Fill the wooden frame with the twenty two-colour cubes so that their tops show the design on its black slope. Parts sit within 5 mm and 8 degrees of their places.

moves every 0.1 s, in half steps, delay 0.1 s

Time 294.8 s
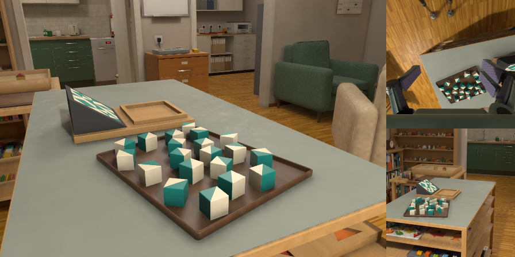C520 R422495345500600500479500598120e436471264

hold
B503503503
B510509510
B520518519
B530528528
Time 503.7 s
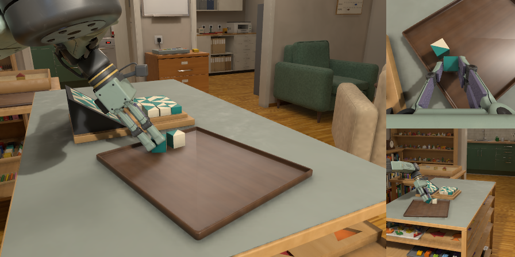C520 R475560406557582502503500400032e468492320

R500500500500500500496
hold
hold
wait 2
R500490500
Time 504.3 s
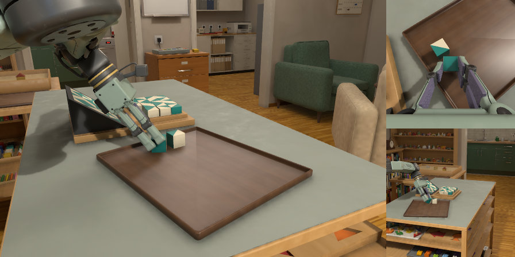C520 R475560406557582502503500400031e468492320

R499480498501500502500
R501478497498500512500
R504482494499498522500
R504488494498498531500
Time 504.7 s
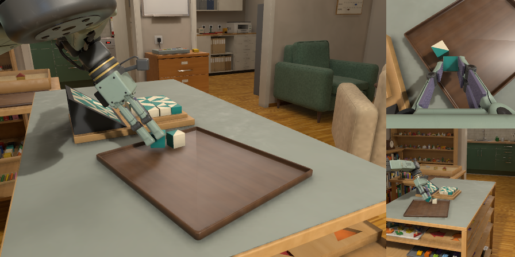C520 R475556405551586502504500400031e467492317

R503494492497498534500
R504498494496498537500
R504498494497498538500
R503498492499498538500
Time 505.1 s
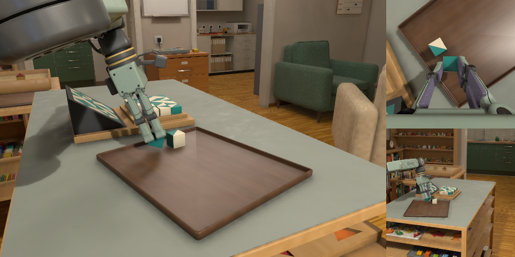C520 R476555404527596501505499400031e467497313

R503498492498496536500
R505500491498496536500
R504500494496498537500
R504500494496498537500
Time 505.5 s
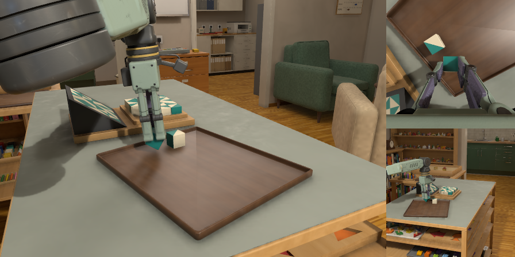C520 R477555402501600500507500400031e468502312

R504500494496498537500
R505502491496498537500
R505502491496498537500e509514516
R503502492498498536500e506496519
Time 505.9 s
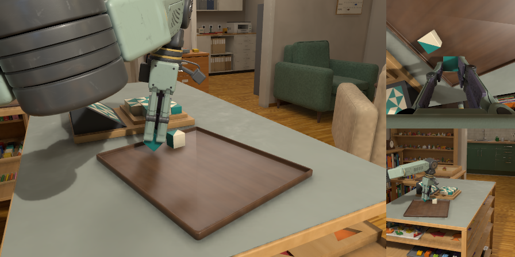C520 R478555400475597497509499400031e470507315

R503502492498498536500e504486520
R504504494497498534500e504488520
R502506495498498529500e505488522
R503506497498498520500e503488516
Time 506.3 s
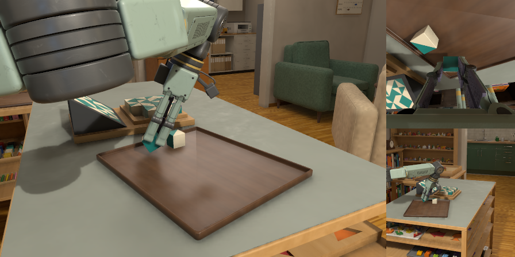C520 R478556399451587495511500401031e471505319

R501508497499500513500
R499508498e502498506
R499510498499500503500e501500502
R500508500e501500502
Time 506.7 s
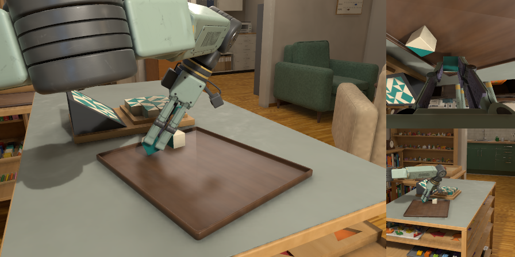C520 R478557399447585494511500401031e471504321

R500506500500500500513e501502502
hold
R500500500
hold
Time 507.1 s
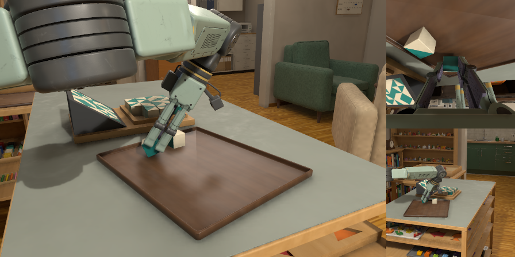C520 R478558399447585494511500401032e471504321

hold
hold
hold
hold
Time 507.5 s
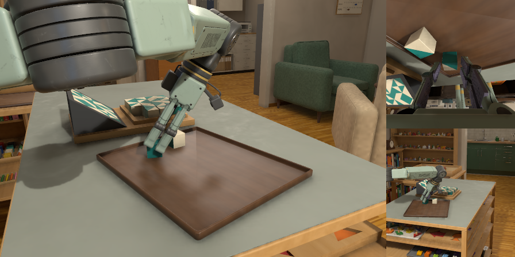C520 R478558399447585494511500401044e471504321

R500492500502500488500
R497486499502500475500
R496480500504500463500
R496482500505500461500
